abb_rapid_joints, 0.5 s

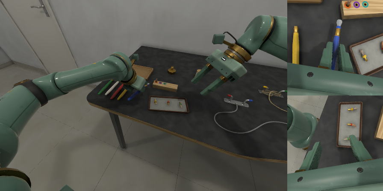R joints 115 9 -91 49 -85 111 -119, 606 3 147, -34 47 -82, 81 59 -1, 60. L joints 74 54 -55 119 80 -96 75, 598 240 51, 56 -10 -82, -17 -98 1, 13. Torso joints 160. Camera 226 37 414, 64 32 -70, 45 -89 0
T_ROB_R: MoveAbsJ [114.8,8.5,-91.4,49.1,-85.4,110.9,-119.4], vmax, fine, tool0;
T_ROB_R: g_MoveTo 59.6;
T_ROB_L: MoveAbsJ [73.8,54.4,-54.9,119.1,80.4,-95.9,75.0], vmax, fine, tool0;
T_ROB_L: g_MoveTo 12.6;
Set_torso [160.3];

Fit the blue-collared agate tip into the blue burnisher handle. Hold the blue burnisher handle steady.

T_ROB_R: MoveAbsJ [114.8,8.6,-91.3,49.1,-85.4,110.9,-119.3], vmax, fine, tool0;
T_ROB_L: MoveAbsJ [72.0,53.3,-57.0,115.8,76.2,-98.3,83.2], vmax, fine, tool0;
T_ROB_L: g_MoveTo 0.0;
